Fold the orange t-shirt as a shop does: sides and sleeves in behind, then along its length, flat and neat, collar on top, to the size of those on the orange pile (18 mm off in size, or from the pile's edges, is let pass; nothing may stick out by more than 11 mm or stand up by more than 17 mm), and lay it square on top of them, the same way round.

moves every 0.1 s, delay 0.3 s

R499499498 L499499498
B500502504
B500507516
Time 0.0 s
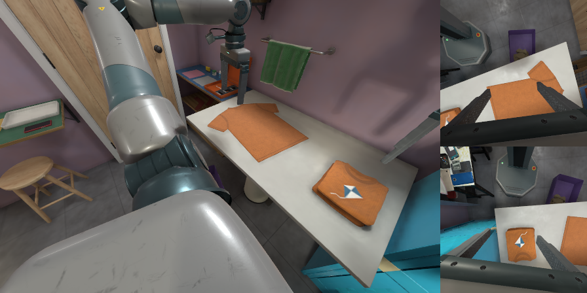C546 R602567286500600500457500590128e625514205 L511576396500600500457500590128e430507369 E565546

B500514531
B499521547
B498527559
R498499501 L498500501 B498531569
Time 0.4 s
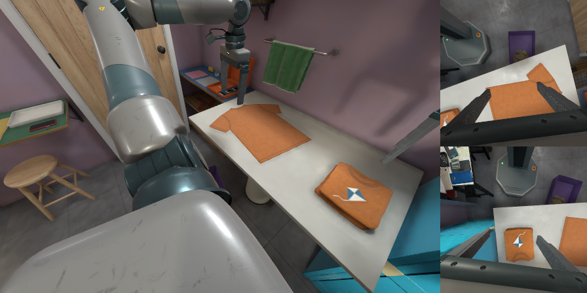C546 R601567286500600500457500590128e624514204 L511575396500600500457500590128e431507370 E565546

B498533574
B498533576
B498532573
B498529568
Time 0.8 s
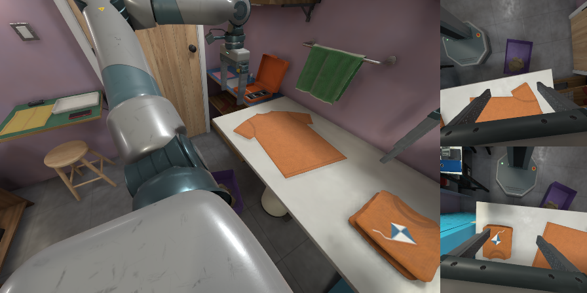C546 R601567286500600500457500590128e625514200 L511576396500600500457500590128e434507369 E565546

B498525558
B499520546
R500499497 B499513530
B500506515
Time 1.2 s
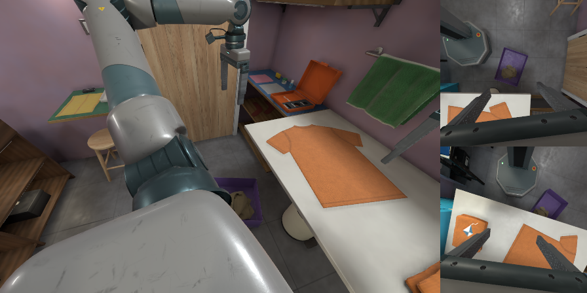C547 R602567286500600500457500590128e625514201 L511576395500600500457500590128e434507369 E565546

B506501503
B517499499
B530499499
B541499500
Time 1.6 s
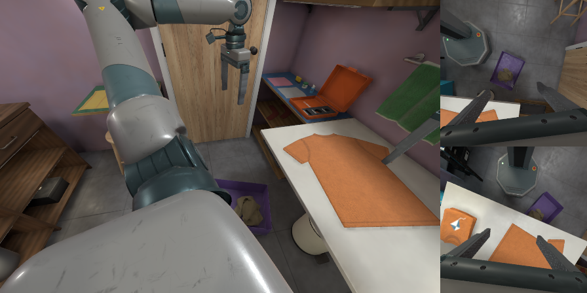C547 R602567286500600499457501590128e625514204 L512576395500600500457501590128e431507368 E565546

B550499500
B555498500
B556498499
B554498499
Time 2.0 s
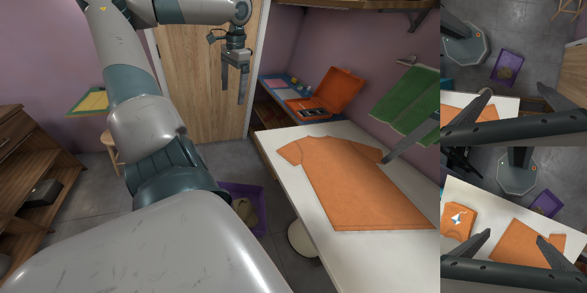C546 R602567287500600500457500590128e623514205 L512576396500600500457500590128e429507369 E565546

B548498499
B540499500
B529499500
B517500500
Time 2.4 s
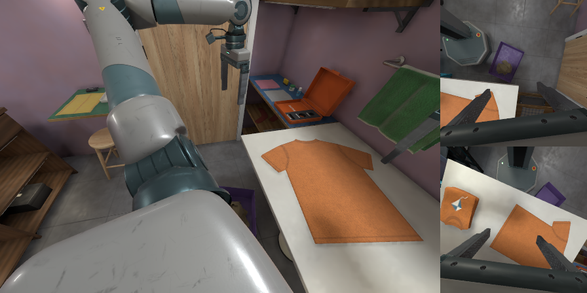C546 R601567286500600500457500590128e622514204 L511576395500600500457500590128e427507368 E565546

hold
hold
hold
hold
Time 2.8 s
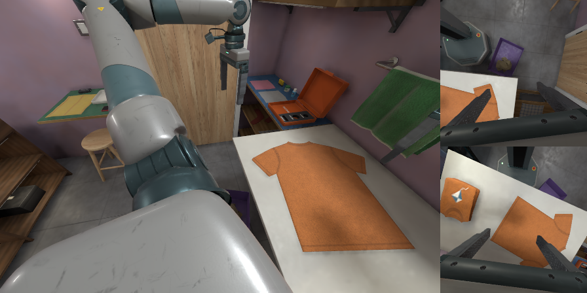C547 R601567286500600500457500590128e623514205 L510576395500600500457500590128e428507368 E565546

L502500500
hold
hold
hold
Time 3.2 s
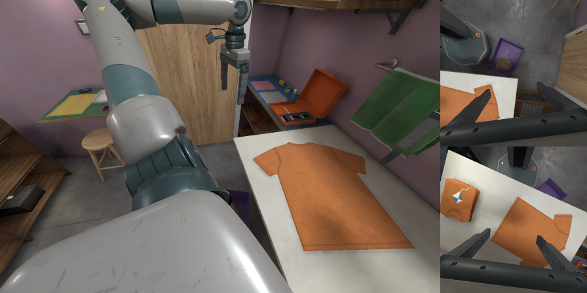C546 R602567286500600500457500590128e625514206 L511576396500600500457500590128e430507369 E565546

hold
hold
hold
E498500
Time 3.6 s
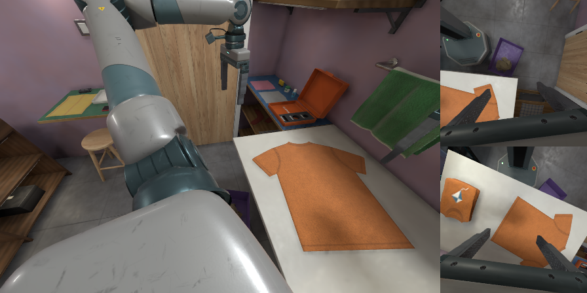C546 R601567286500600500457500590128e625514205 L511576395500600500457500590128e430507369 E565546

E482502
E453504
E417507
E387509
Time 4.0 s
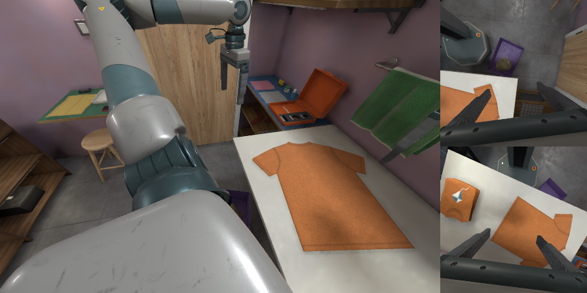C546 R601567287500600500457500590128e625514206 L511576396500600500456500590128e429507369 E564546

E370511
E371511
E389510
E422507
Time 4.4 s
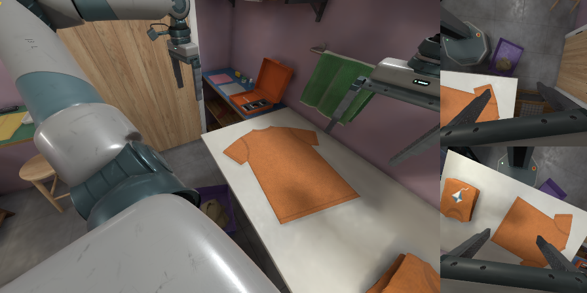C548 R577566317500600500430500571128e626513248 L456575391500600500430500571128e388506339 E546548

hold
hold
hold
hold
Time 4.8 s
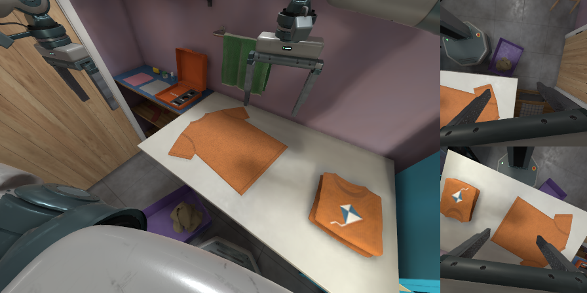C550 R533566342500600500406500534128e606513301 L392574357500600500406500534128e352506282 E520550

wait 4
L500500498
L500501497500501500500
L499503496500502499500
L499505495500503498500
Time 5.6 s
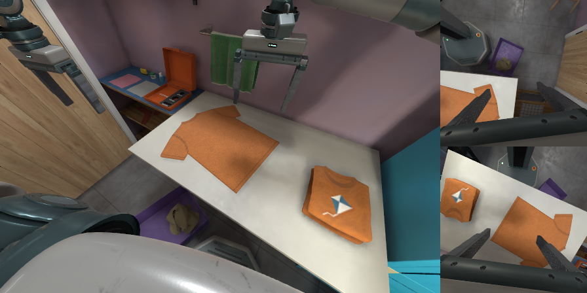C550 R528566344500600500405500531128e603513305 L387574353500600500405500530128e350505276 E518550

L498507494500504498500
L498509494500505498500
L498511493500506497500e492517498
L499513493499507497500e491521499
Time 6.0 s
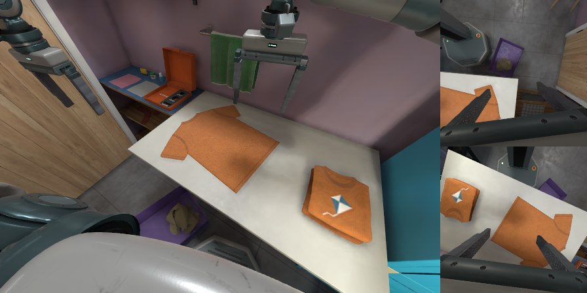C550 R528566344500600500405500531128e603513305 L386576352501600500405501532128e349507275 E518550

L500516492499509496500e490524499
L501518492499510496500e490525499
L502520492500511496500e490527499
L505521492500512495500e490529499
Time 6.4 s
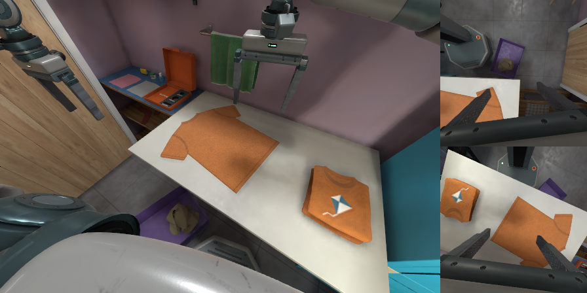C550 R528566344500600500405500531128e603513305 L385579350504600499408504539128e347511273 E518550

L508522492500514495500e491531502
L510523493500515495500e492532504
L513524494500517495500e493534508
L516524496501518495500e494535510
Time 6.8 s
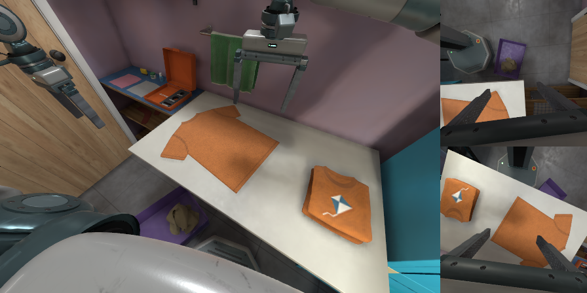C550 R528566344500600500405500531128e603513305 L386586348509600498414509549128e344519272 E518550

L520524497501520494500e495535512
L523524498501521494500e497535515
L526523499502522495500e499534518
L528521500502523495500e501533521
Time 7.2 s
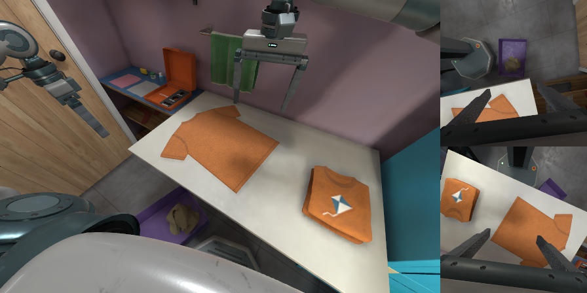C550 R528566344500600500405500531128e603513305 L390594347515599496425514564128e342528273 E518550

L531519501503525496500e502532523
L532517501503526496500e504528525
L534515502504526496500e506524527
L534513503504527497500e508520529
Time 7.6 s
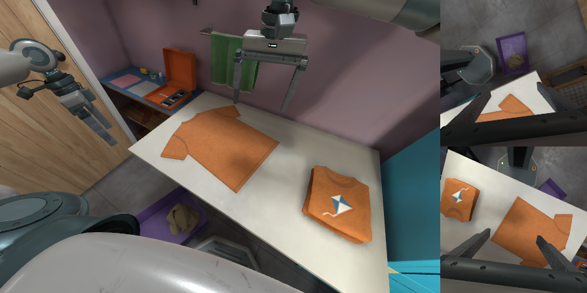C550 R528566344500600500405500531128e603513305 L398601347519598494443517581128e341539278 E518550

L534510504505527498500e509517529
L534508504505527499500
L533505503505527499500
Re498501501 L532504504505527500500e513509530
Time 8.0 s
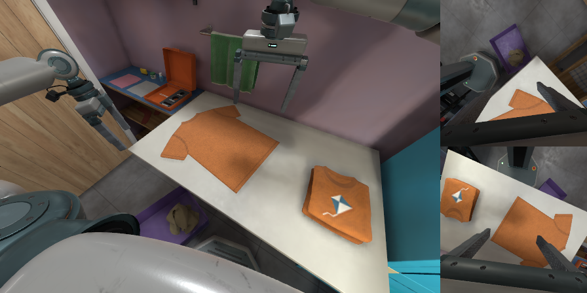C550 R528566344500600500405500531128e603513305 L408607348521597491469515594128e342547285 E518550

L530501504505527500500e513505530
Re499501501 L529499504506527501500e514499530
L528498505506528502500e516497531
Re499502501 L524496504506525503500e515493528
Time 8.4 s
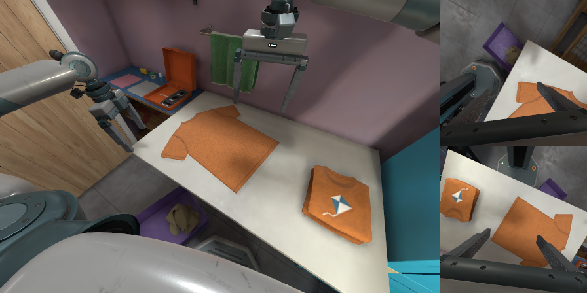C550 R528566343500600500405500531128e603513305 L418609349519598491497510599128e345551294 E518550

L521495504506523504500e515491525
L518494503506522504500e515488523
L516493503505521504500e513488521
L513493503505519504500e513488519
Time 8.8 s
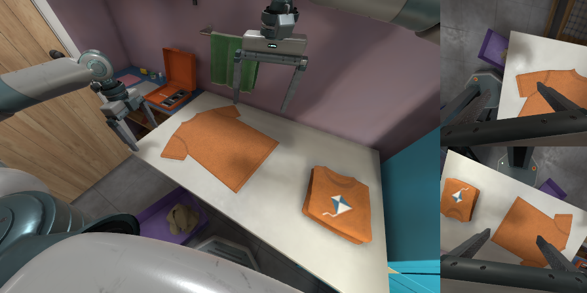C550 R528566343500600500405500531128e603513305 L426609351515599492526504596128e350551303 E518550

L512493503504517504500e513487518
L510493503504516504500e511487515
L508493503504514504500e511489514
L506493502504512504500e509489511
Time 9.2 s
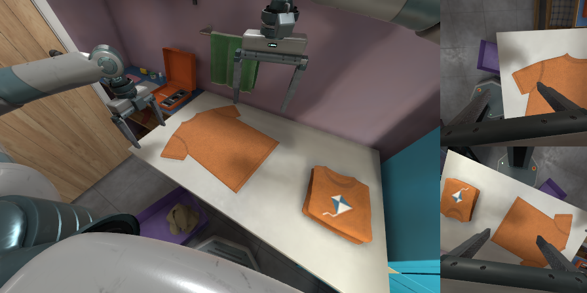C550 R528566343500600500405500531128e602513305 L431607353509599495547501588128e353547309 E518550

L505494502503511504500e508489510
L504495501502509503500
L504495501502507503500
L503496500502505502500
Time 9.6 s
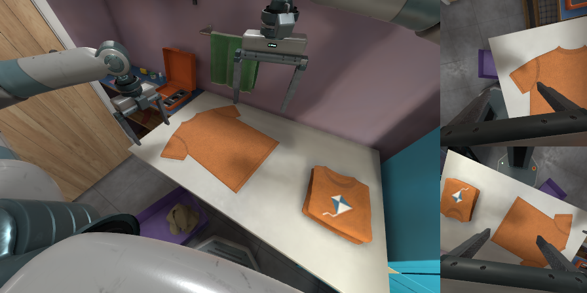C550 R528566343500600500405500531128e602513305 L433605354503600498560500580128e356543314 E518550

hold
hold
L500498499500501500500
hold
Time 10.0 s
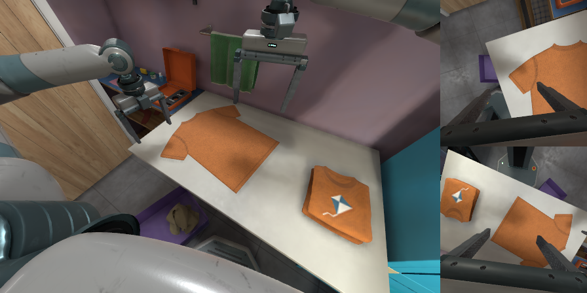C550 R528566343500600500405500531128e602513305 L434604354500600500566500575128e358541316 E518550

hold
hold
hold
hold
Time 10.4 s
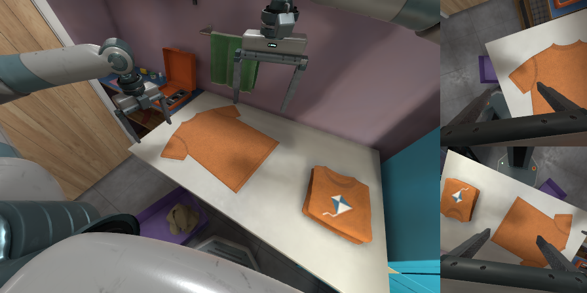C550 R528566343500600500405500531128e602512305 L434604354500600500567500574128e358541316 E518550

L501499498
L501498497
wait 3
R500502497500503500497 L501500499
R499506495500507500494 L501501499500500500495
R498510493500510500500 L501502499
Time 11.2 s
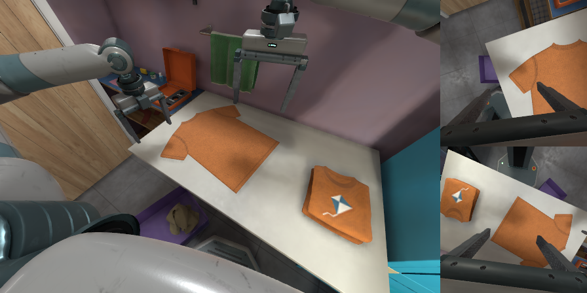C550 R528566343500600500405500531128e602512305 L434603354500600500567500574128e358541316 E518550

R498512492500512500496 L501503499500500500495
R498514492500513500500 L501504499
R498515491500515500495 L501504499500500500495
R497516491500516500500 L501505499
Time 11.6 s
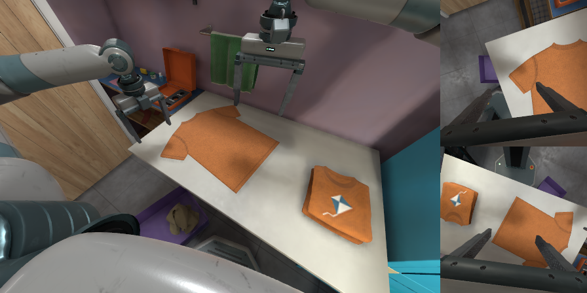C550 R527568342500600500407500537118e603513305 L434604354500600500567500574119e358541316 E518550

R497517490500517500495 L501505498501500500495
R496518490500518500500 L500506498
R496519489500519500495 L500506498500500501495
R496520489500520500500 L500507499
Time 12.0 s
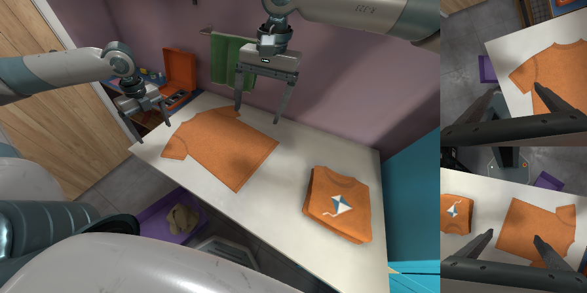C550 R526573340500600500414501552108e603514305 L434606354500600500567500574109e358541316 E518550

R496521488501521501494 L501507499500500500494
R496522488501521501500e501503501 L501508499
R496523487500522501494e500502501 L501507499501500500493
R496523487500523500500e498503502 L500508499
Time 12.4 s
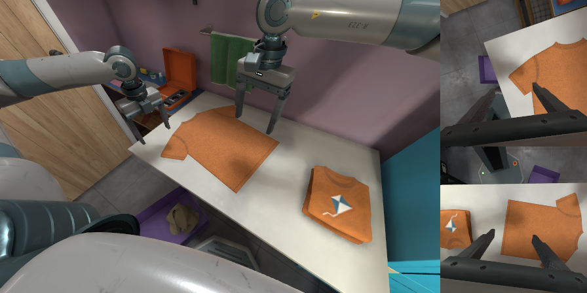C550 R525579337501600500427501568097e604515306 L434608354500600500567500574098e358542316 E518550

R495523487500523500494e498505503 L500508499500500500494
R495524487500524500500e498506503 L500509499
R495524487500524500493 L501508499500500500493e502499502
R495525486500524500500 L501509499
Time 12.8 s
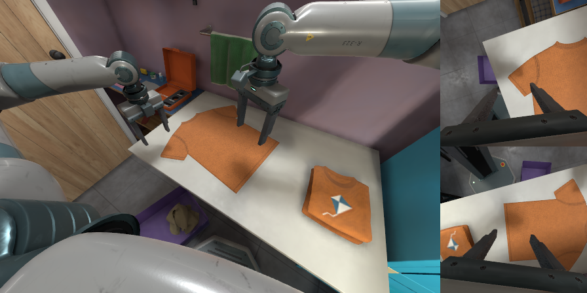C550 R524586334500600500446500584085e604516306 L434611354500600500567500574085e358543316 E518550

R495525486500524500494 L501508499500500500494
R495525486500524501500 L501509498
R495525487500524501494 L500509498500500500493
R496524487500524500500 L500509499
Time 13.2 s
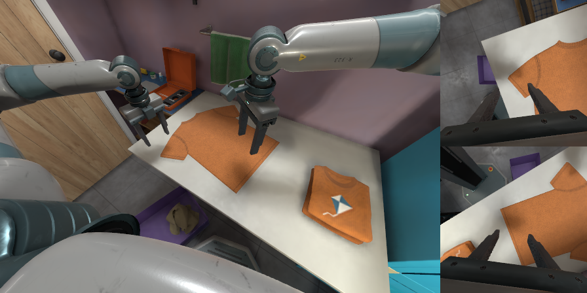C550 R522594330500600500469500595072e603517306 L434614354500600500567500574072e358543316 E518550

R496524487500524500494 L500508499501500500494
R496524487500524500500 L501508499
R495524487500523500495 L501508499500500500495
R495523488500523500500 L501508499
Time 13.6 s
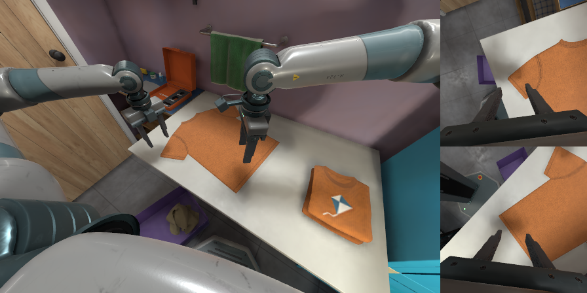C550 R520602326500600500495500600060e602519308 L434617354500600500567500574059e358544316 E518550

R495522487500522500495e494505505 L500508499500500500495
R496521488501521500500 L500507499
R496520488501520500495 L500507499500500500495
R496519489500519500500 L501506498
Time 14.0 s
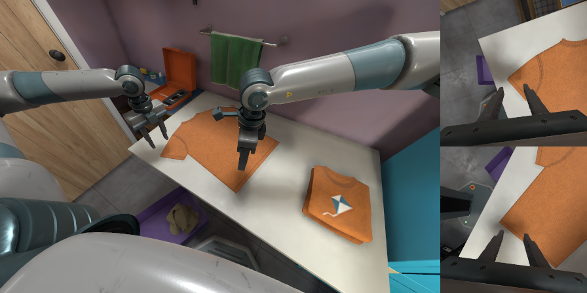C550 R518610323500600500520500598050e600522310 L434620354500600500567500574049e358545317 E518550

R496519490500519501496 L501506499500500500496
R497518491500518501500 L501505499
R498517491500516500497 L501505499501500500497
R497515491500515500500 L500504499
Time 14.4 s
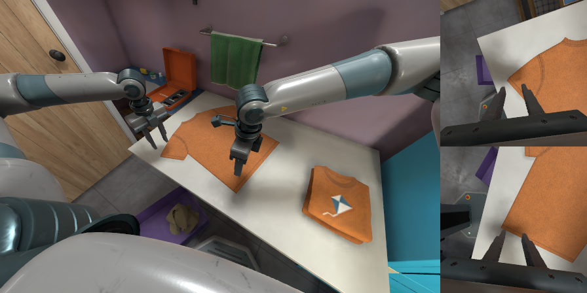C550 R517616319500600500541500591041e598523311 L434623354500600500567500574040e359545317 E518550

R497514492500514500497 L500504498
R497513492500513500500 L500504499
R498511493500511500500 L501503499
R499507495500508500500
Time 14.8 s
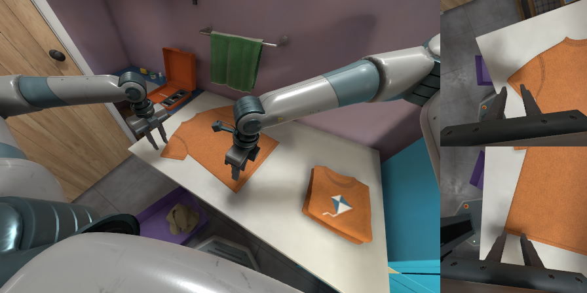C550 R516622317500600500557500582035e596526312 L434624354500600500567500574037e359546317 E518550

L501500499500500500497
L501499499500500501497
hold
hold
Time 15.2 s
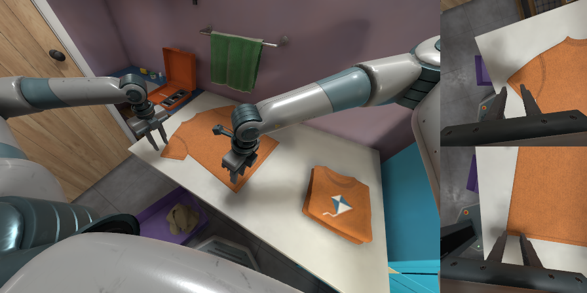C550 R515626315500600500566500575035e595528314 L434626354500600500567500574037e359546317 E518550

L500499499500500500500
hold
hold
hold
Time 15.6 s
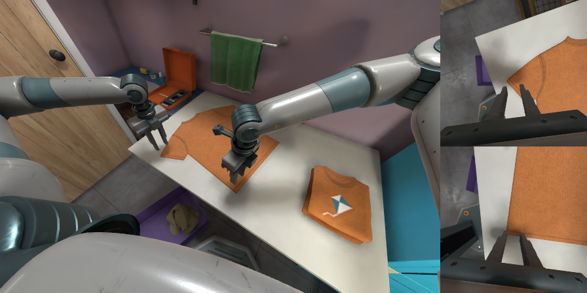C550 R515626315500600500567500574035e595529314 L434626354499600500567500574034e359546317 E518550

hold
hold
R501499498
hold
hold
R501499498
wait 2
R501502498 L501501499
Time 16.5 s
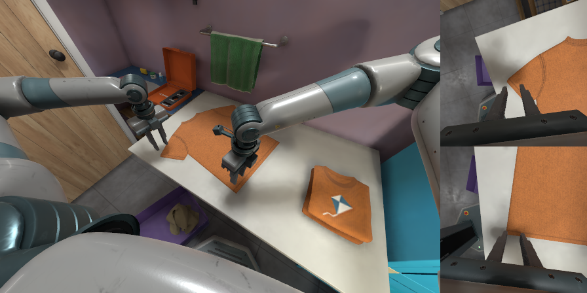C550 R515626315500600500567500574035e595529314 L434626354500600500567500574034e359546317 E518550

R501505498 L501504500
R501509498 L500508500
R502512498501500500500 L500511501
R502514498 L500514501
R502516497 L500515501
R502516498e498510503 L500516502
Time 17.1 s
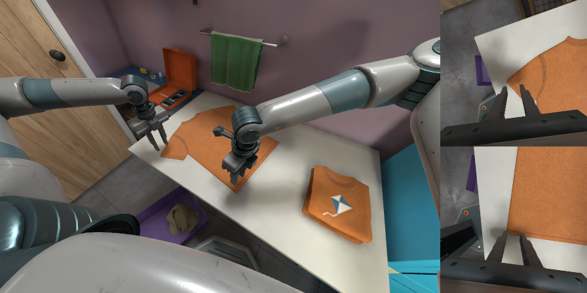C550 R516627315500600500567500574035e595529314 L434627354500600500567500574034e359547317 E518550

R502517498e498510503 L500516502
R503516498 L500516502
R503516497 L500515501
R502513498 L500512501
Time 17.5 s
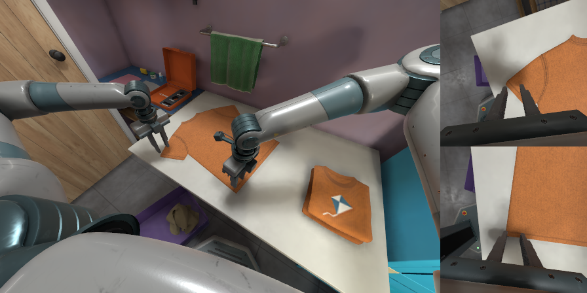C550 R516632314500600500567500574035e595533315 L434632355500600500567500574034e359548318 E518550

R502510498 L500509501
L500505500
hold
R500500499
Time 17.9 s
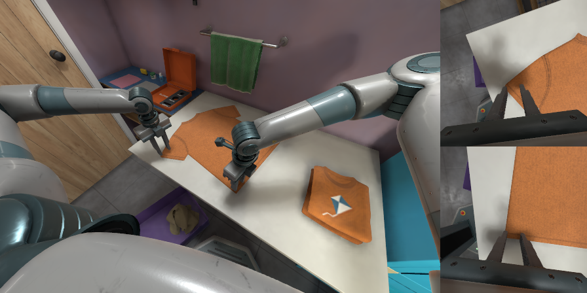C550 R517638314500600500567500574035e594536315 L434638356500600500567500574034e360550319 E518550

R500500499
L501499499
hold
L501500499
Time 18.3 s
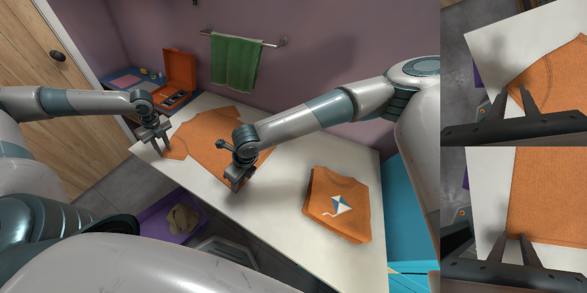C550 R517639314500600500567500574035e594538315 L434639356500600500567500574034e360550319 E518550

R501501499
L500502499
R501502499 L500502499
R500502499 L500503499
R500503499 L501503499
R500503499 L501503499
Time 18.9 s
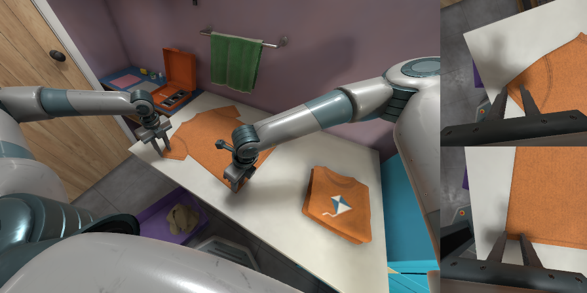C550 R517640314500600500567500574035e594538315 L434640356500600500567500574034e360551319 E518550

R501503499 L501502499
R501502499 L501502499
R501502498 L501502499
R500502498 L500502499
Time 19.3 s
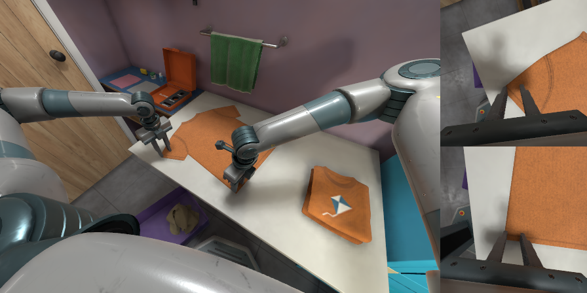C550 R517641314500600500567500574035e594539316 L434641356500600500567500574034e361551320 E518550

R500503499 L500503499500500500497
L500502499500500500496
hold
R501501499 L500501499500500500503
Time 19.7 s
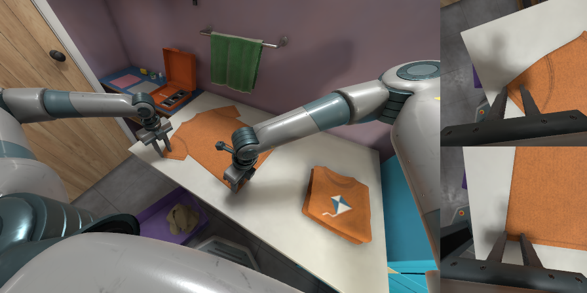C550 R517642314500600500567500574035e594540316 L434642356500600500567500574034e361551320 E518550

hold
hold
hold
hold
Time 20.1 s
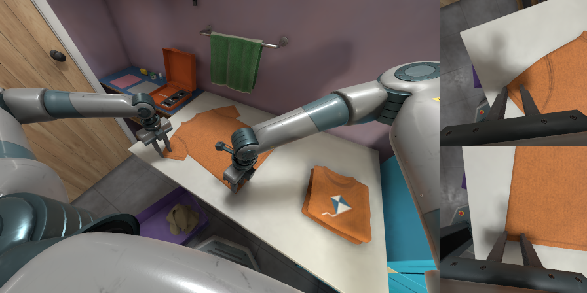C550 R517642314500600500567500574035e594540316 L434642357500600500567500574033e361551320 E518550

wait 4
R500501499 L500502499
hold
R501502499500499501495 L501501499500500500495
R502502500
R502502501500500501496 L502502500500500500497
R503501501500500500500 L502502501
R503501501500500500496 L502502501500500500495
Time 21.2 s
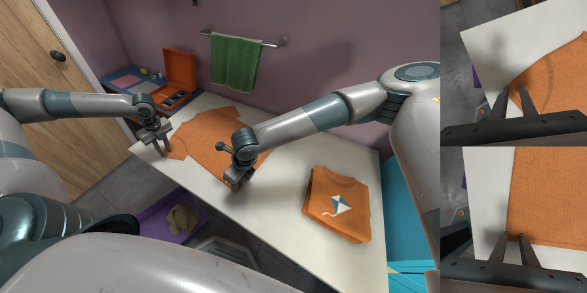C550 R517642314500600501567500574030e594540316 L434642357500600500567500574028e361552320 E518550

R503502502 L502501501
R503502502500500500496 L502501501500500500497
R503502502 L503502501
R503501502500500500497 L503502501500500500496
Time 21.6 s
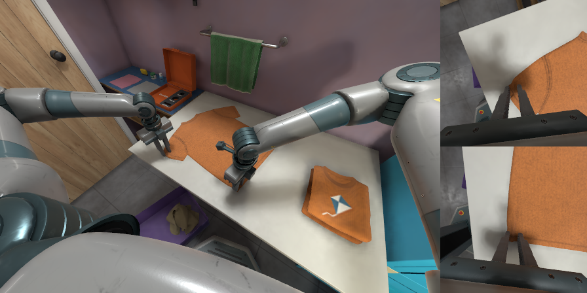C550 R517642315500600501566500575022e595540316 L434642357500600500567500574021e361552321 E518550

R503502502 L503502501
R503502502500500500495 L502501501500500500496
R503502502 L502501502
R503501502500501500497 L502502501500500501497
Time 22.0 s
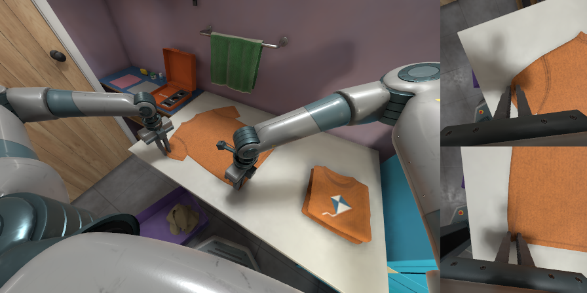C550 R518642315500600500566500575015e595540316 L435642358500600500567500574014e362552321 E518550

R504501502 L503502502
R504502501500501500497 L503502501501500501497
R504502501 L503502501
R503502501 L502502501
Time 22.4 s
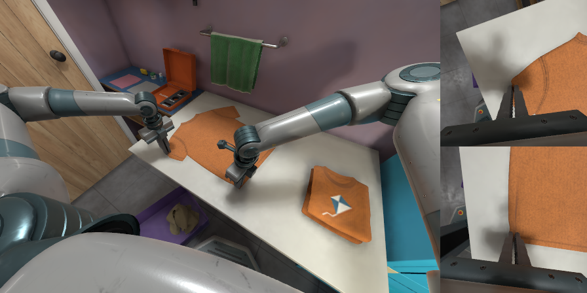C550 R518642316500600500566500575006e596540316 L435642359500600500567500574005e362551322 E518550

hold
L501501500
hold
hold
